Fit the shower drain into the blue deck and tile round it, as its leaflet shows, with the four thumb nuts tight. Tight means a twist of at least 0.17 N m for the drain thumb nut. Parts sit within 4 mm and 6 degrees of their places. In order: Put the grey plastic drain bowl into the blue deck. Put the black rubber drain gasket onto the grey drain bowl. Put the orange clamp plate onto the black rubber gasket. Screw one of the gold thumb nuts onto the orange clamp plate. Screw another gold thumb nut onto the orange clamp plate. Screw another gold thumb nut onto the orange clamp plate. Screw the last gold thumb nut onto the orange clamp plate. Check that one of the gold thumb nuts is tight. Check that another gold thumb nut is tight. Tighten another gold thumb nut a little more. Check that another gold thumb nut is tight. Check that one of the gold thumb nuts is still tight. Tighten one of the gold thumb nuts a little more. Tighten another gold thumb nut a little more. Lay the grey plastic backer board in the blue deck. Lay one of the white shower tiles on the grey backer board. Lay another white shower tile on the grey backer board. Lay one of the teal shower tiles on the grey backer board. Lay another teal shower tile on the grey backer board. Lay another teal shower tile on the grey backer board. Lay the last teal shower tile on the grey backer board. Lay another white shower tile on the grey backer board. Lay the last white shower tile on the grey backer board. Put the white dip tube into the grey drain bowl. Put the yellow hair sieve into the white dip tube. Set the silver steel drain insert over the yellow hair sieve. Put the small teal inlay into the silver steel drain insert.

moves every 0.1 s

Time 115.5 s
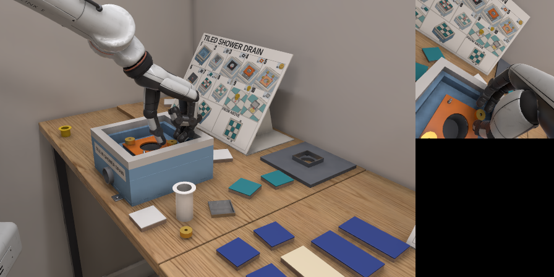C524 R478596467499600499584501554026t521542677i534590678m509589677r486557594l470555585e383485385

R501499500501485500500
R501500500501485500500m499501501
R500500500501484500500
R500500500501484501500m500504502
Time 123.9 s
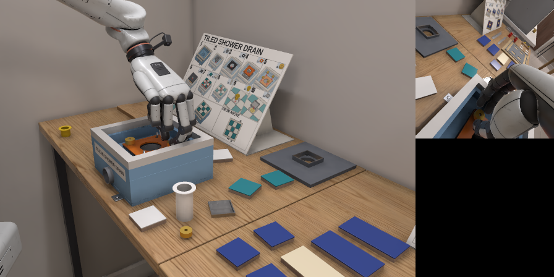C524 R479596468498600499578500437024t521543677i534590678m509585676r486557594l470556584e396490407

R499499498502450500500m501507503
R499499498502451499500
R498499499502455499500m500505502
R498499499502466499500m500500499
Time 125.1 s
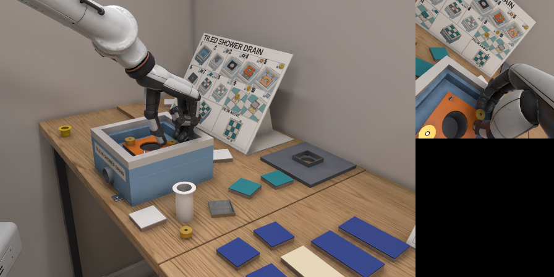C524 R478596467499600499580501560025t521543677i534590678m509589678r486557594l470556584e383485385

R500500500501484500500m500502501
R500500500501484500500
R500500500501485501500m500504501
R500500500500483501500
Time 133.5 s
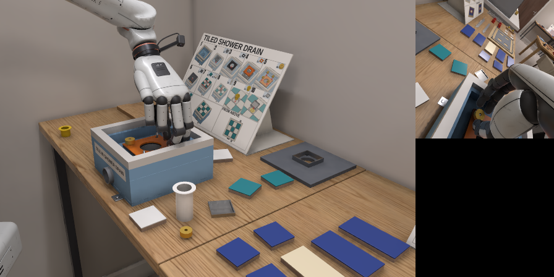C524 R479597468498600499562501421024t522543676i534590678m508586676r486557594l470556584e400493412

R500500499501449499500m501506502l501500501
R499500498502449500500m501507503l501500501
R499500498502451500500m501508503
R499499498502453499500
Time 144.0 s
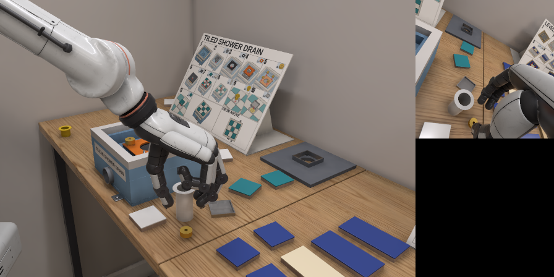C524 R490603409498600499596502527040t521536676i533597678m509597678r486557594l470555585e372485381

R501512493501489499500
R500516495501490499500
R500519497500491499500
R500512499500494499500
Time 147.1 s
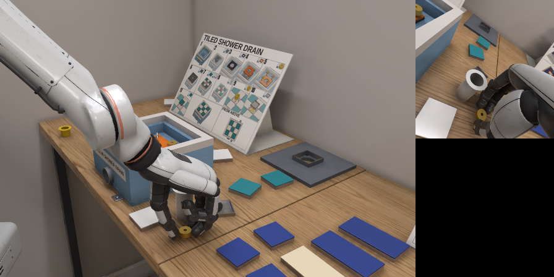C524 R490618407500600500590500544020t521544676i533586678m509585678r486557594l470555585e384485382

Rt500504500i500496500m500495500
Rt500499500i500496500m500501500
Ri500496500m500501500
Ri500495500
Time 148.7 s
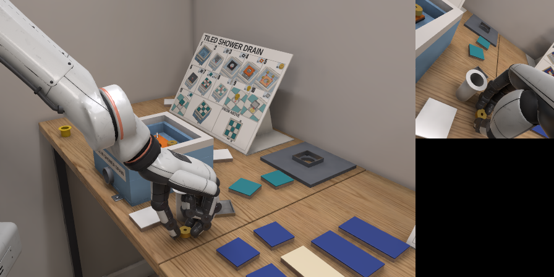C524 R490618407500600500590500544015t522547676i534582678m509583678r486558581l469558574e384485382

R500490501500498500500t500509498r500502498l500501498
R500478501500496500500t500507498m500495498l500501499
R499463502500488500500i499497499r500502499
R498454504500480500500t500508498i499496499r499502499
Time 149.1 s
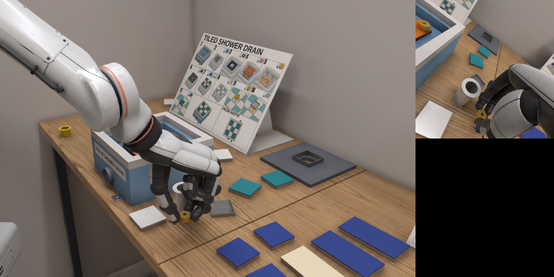C524 R490606408501600500583499555015t521546676i534582678m509583678r486560580l469559572e379485382

R497454511500475500500t501509498
R495463518500472501500t501510497i499495498
R493473525500470502500
R492480531500469502500
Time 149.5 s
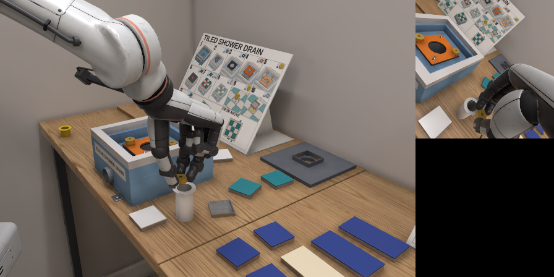C524 R487591416501600499553500585014t522547676i534582677m509583678r485561580l469559572e377485382

R491488536500470502500m500494498
R491492539501470501500
R490494541501470501500
R489495540501470502500
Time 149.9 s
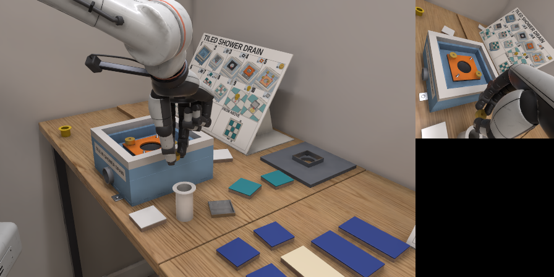C524 R483588433501600499511501599014t522547676i534582677m509583678r485561580l469559572e386485383

R489496541501470502500
R490496540501471501500
R490495541501470501500
R489495542501470502500
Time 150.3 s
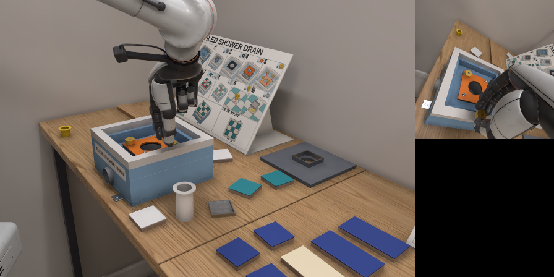C524 R478586450501600499467501594014t522547676i534582677m509583678r485561580l469559572e398487388

R489496543501470502500
R488496544501470501500
R488496547500470501500
R487499549500471501500
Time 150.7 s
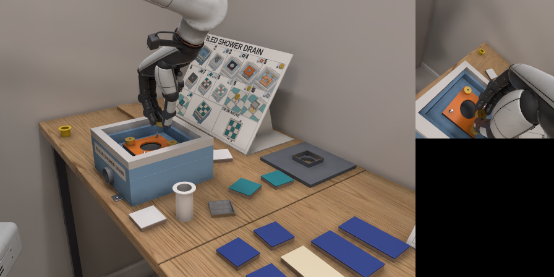C524 R472584469501600499429501570014t522547676i534582677m509583678r485561580l469559572e410493399

R488508544500471501500
R490516536500472501500
R494521522501480501500
R497521510501487501500
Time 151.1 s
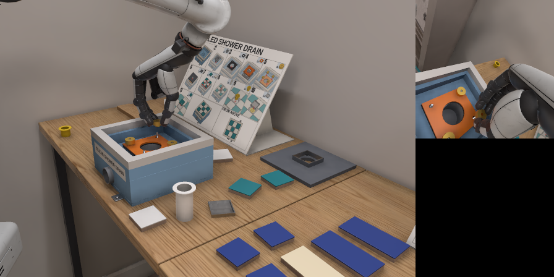C524 R469592482500600499409501541014t522547676i534582677m509583678r485561580l469559572e420501413

R499512502
hold
hold
Rt499506499i499498500m500496498
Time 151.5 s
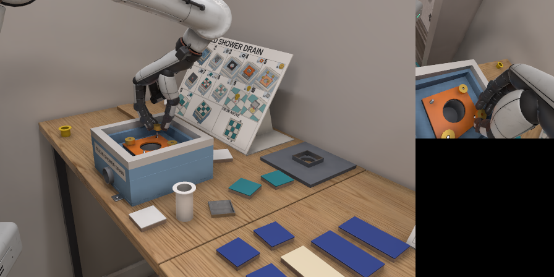C524 R469594483500600499408500538014t522547676i534582677m509583678r485561580l469559572e422503415

hold
R499499499i499497499
R499499498
hold
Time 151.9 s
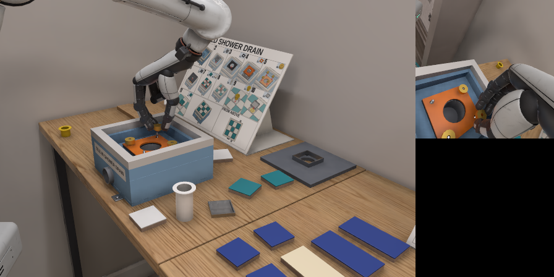C524 R469594482500600499408500538015t521546677i533582678m509583678r485561580l469559572e422503414

R499499498
hold
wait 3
R498500500500499500500
R498501500
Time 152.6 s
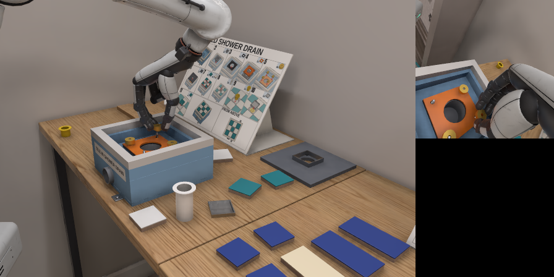C524 R468594482500600499407500538015t521546677i533582677m509583678r485561580l469559572e421503414

R498502500501500500500
R498501500
R498501500
R498501500
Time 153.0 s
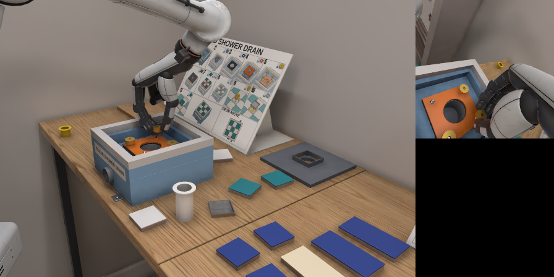C524 R468595483500600500407500538015t521546677i533582677m509583678r485561580l469559572e421503414

R498502500
R498501501
R499501500
R499502499t501507498i500498499
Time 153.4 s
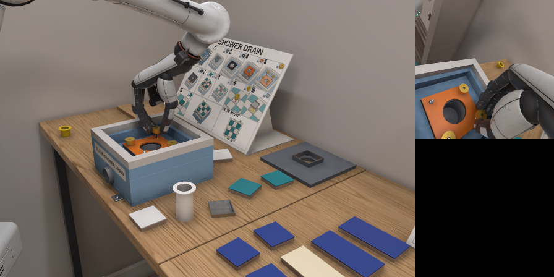C524 R468596483500600500407500538015t521546677i533581677m509583678r485561580l469559572e421503415

R499503499
R499503499
R499503499
R499502499
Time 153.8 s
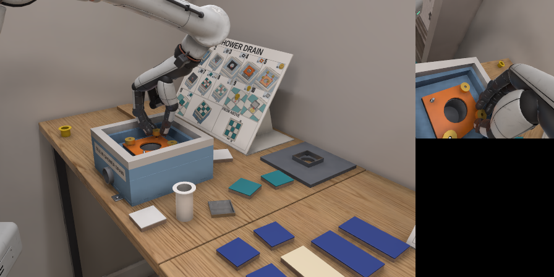C524 R468598483500600500407500538015t521546676i534582677m509583678r485561580l469559572e422503415

hold
hold
R499499499500521500500
R499499500500542500500
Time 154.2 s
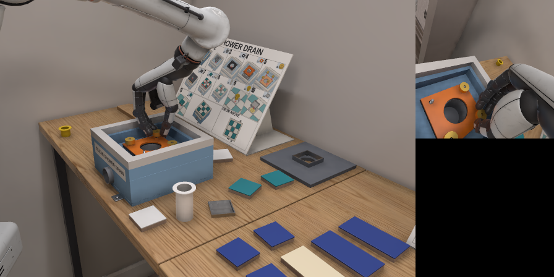C524 R468598483499600500413499549015t521546676i534582677m509582678r485561580l469559572e420501413

R499499500500550499500t501508498m499496498
R498500500500551498500t502509498i499497499m499495497
R498500500500550498500t502510497i499496499m499494497
R499499500500546498500
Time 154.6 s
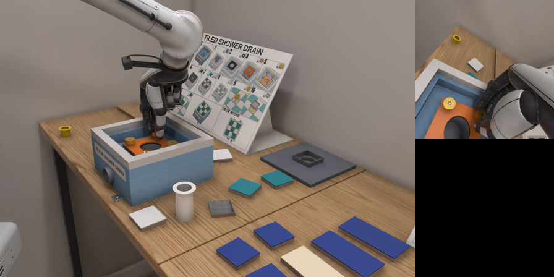C524 R468598483499600499468500595015t521546676i533581677m509583678r485561580l469559572e406491400

R499499500500542498500
R499499499501535498500
R499499499501526497500
R499499500500523498500
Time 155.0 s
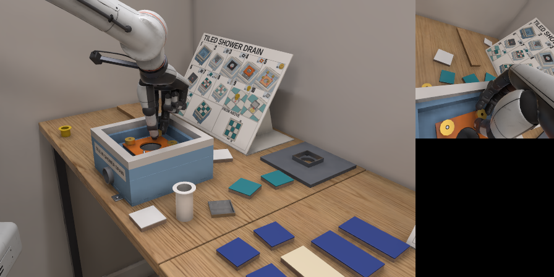C524 R468598483499600499516501599014t521546676i533582677m509583678r485561580l469559572e394487393

R499499500500522498500
R500499499500521498500
R500499499500519499500
R500499500500517499500
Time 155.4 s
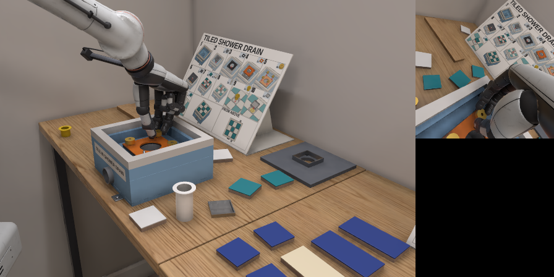C524 R468598483500600500549500587014t521547676i533582678m509582678r485561580l469559572e388486390

R500499500499517499500
R500499500498516500500
R500500500499516501500
R500500500499516501500
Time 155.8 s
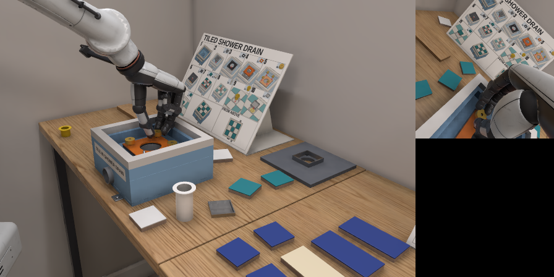C524 R468598483501600499568500573014t521547676i533582678m509582678r485561580l469559572e385486389

R500500500499517501500
R500500500499518501500
R500499500499519501500
R500499500499521501500
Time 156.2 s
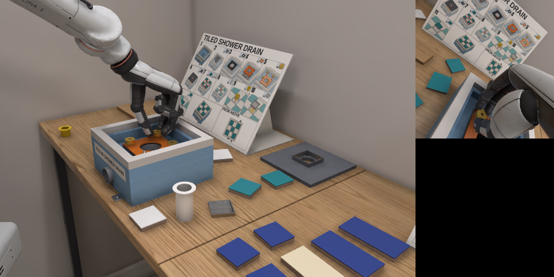C524 R468598483500600499583500556014t521547676i533582678m509582678r485561580l469559572e385486390

R500499500499521500500
R500499500499521500500
R500499500499524500500
R500499499499534500500
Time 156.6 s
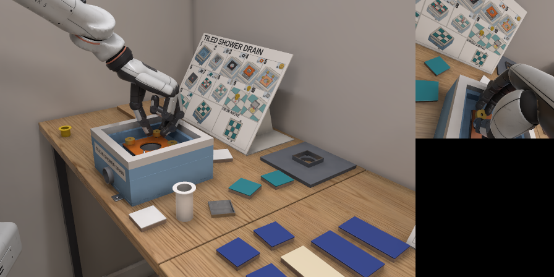C524 R468598483500600499597501522015t521546676i533582678m509582678r485561580l469559572e387486394

R501499499499544500500
R501499499499549500500
R500500499499551500500
R500500499498551500500
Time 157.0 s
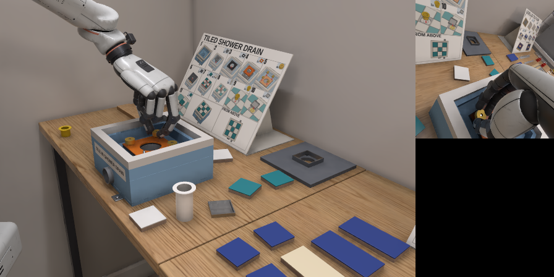C524 R468598483500600500589500454015t522546676i533581677m509582678r485561580l469559572e393491409

R500500499498553501500
R500500499499555501500
R500500498500555501500
R500500498500556502500
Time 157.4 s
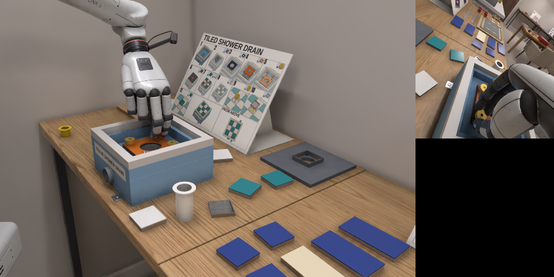C524 R468598483501600499528499404015t521545676i533581677m509582678r485561580l469559572e405502428

R499500498500556502500
R499500498500556502500
R499500498501556502500
R499500499501554501500
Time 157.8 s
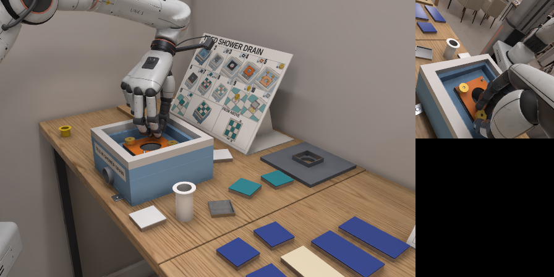C524 R468598483500600499447499415015t521545676i533581677m509582678r485561580l469559572e419514434

R499500499501549501500
R499499499502541501500t502508498i500498499m500496498
R500497499503524501500t500502500i500499500m500499500
R500495499503508501500t500499500i500501500m500501500
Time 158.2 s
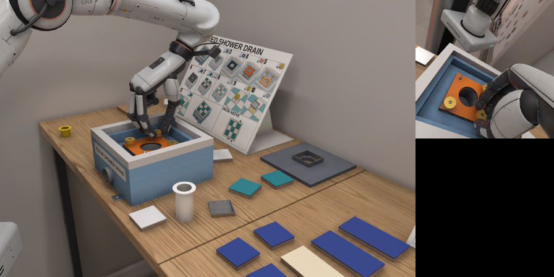C524 R468598483500600498409499458015t520546676i534581677m509583678r485561580l469559572e425514430

Rt500498500i500501500m500501500
Rt501498500i500502500m500501500
Rt500497500i500503500m500501499
Ri500503500m500502499
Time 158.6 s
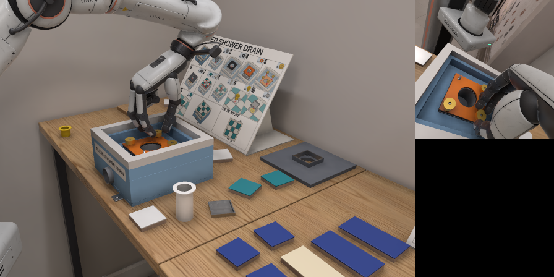C524 R468597483499600500409499459019t520544676i534583677m509585678r485561580l469559572e425514429

Rt500499500m500502499
Rt500501500
Rt501501500i500503500m500504500r500499502l500499502
R498498500i500504500r501499505l500497507
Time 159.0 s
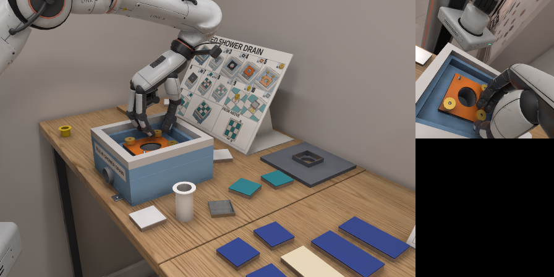C524 R468597483499600500409499459024t520543676i534587677m509589677r485560581l468559573e425514429

Rr501495507l500498505
Rr501498509l501498508
Rr500500506l502499506
Rr499501505
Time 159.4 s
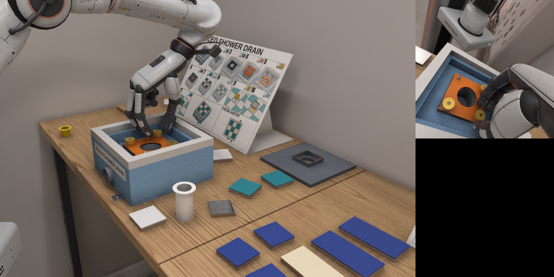C524 R468597483499600500409499459026t521543676i534589677m509590677r486558590l470556583e425514429

R499498499500489500500i500501500r499500503
R499495499500471500500l500500502
R498494500500459500500r500499502
R498496500499452500500
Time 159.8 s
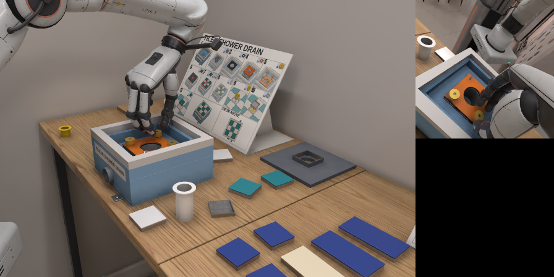C524 R468595483498600501436500423026t521543676i534590677m509590677r486557593l469556585e422514432

R499500500499447499500
R499501501499444499500
R499500500499444499500
R499498500499444499500
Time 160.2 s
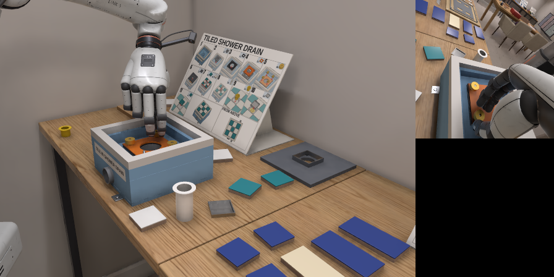C524 R468596483498600500514500401026t521543676i534590677m509590677r486557594l469556585e409506431

R499498500499445499500
R499498500500444499500
R498498499501447499500
R498497499501447499500
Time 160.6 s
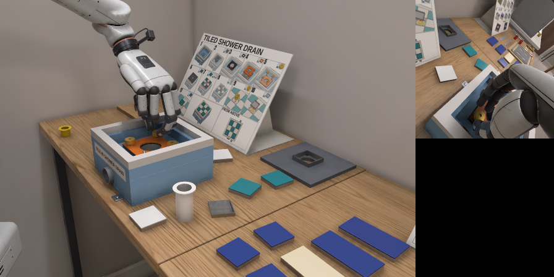C524 R468596483498600498582501442026t521543676i534590677m509590677r486557594l469556585e397494416

R498498499501448499500
R498498499501449499500
R498499499502451499500
R498498499502458499500
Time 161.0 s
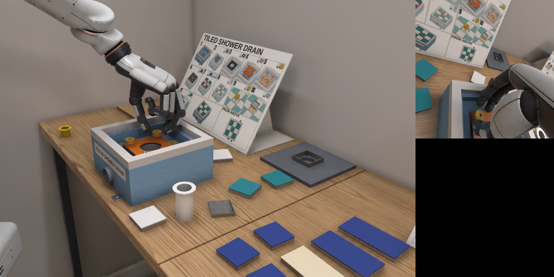C524 R468596483499600498599502514026t521543676i534590677m509590677r486557594l469556585e388487397

R498498499502468499500
R499498499502476500500
R500499499502479500500
R500499499501480500500
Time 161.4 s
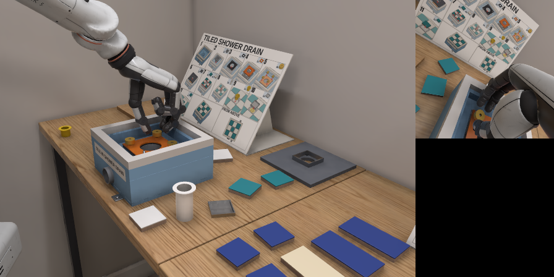C524 R468596483499600498587502549026t521543676i534590677m509590677r486557594l469556585e385486390

R499499499501480500500
R500498500501482500500i500500501
R501499500501483500500m501501501
R501500500501484500500
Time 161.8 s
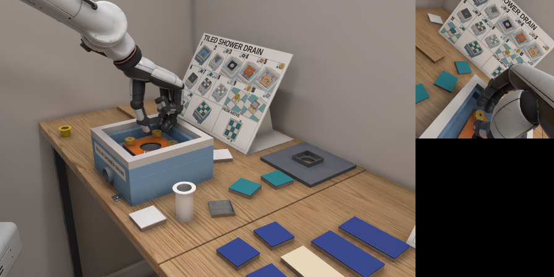C524 R468596483500600498573501568026t521543676i534590678m509588677r486557594l469556585e385485388

R501500500501484501500
R500500500501484501500m500503501
R500500500501484501500m500504501
R500500500501483501500
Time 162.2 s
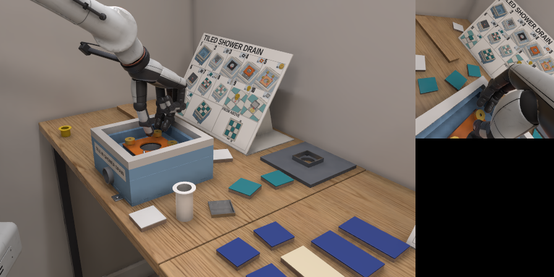C524 R467596483500600499554501584026t521543676i534590678m509589677r486557594l469556585e386486389

R501499500501480501500
R501500500501479500500m500504501
R501500500501478500500m500503501
R500500500500478501500
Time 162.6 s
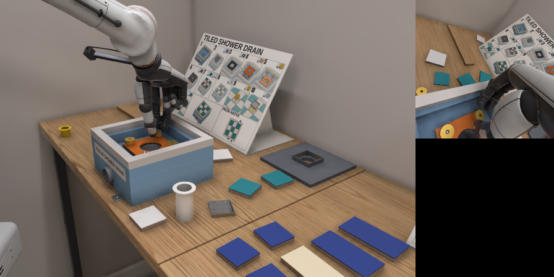C524 R468596483501600499522500598028t521543676i534590678m509593679r486557594l469556585e391486391

R500499500500475502500m500499500
R500500500500468501500m500498499
R500500499500462501500
R500500499500457502500m500498500
